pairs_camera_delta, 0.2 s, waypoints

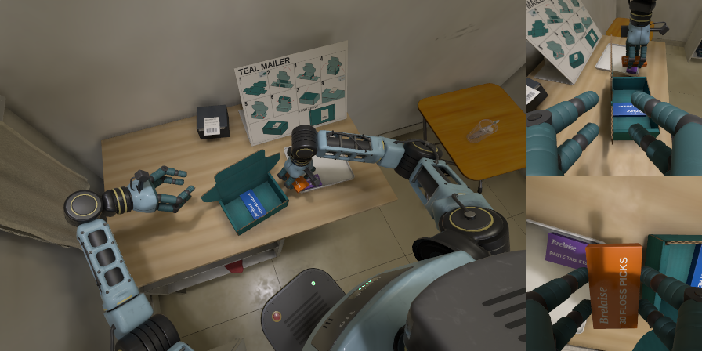R 108 7 881, 1 43 90, -84 50 -23, 43, tips 18 -29 130, 19 30 130, -19 30 130, -19 -29 131. L -206 27 681, 75 -19 64, 51 77 -37, 30, tips 19 23 131, 19 -23 131, -19 -24 132, -19 23 131. Base. Camera 1701, -1 -43 -90

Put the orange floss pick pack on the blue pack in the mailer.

R: position x=-67 y=+41 z=-17 rotation rx=-0.3 ry=+0.5 rz=+1.4 grip=-15 thumb thumb_x=+0 thumb_y=+7 thumb_z=-1 index index_x=+0 index_y=-13 index_z=-3 middle middle_x=+0 middle_y=-12 middle_z=-3 ring ring_x=+0 ring_y=+12 ring_z=-2 | L: position x=-1 y=+0 z=+0 grip=+1 thumb thumb_x=+0 thumb_y=-1 thumb_z=+0 index index_x=+0 index_y=+0 index_z=+0 middle middle_x=+0 middle_y=+0 middle_z=+0 ring ring_x=+0 ring_y=+0 ring_z=+0 | base forward=+0 left=+0 turn_left=+0.0
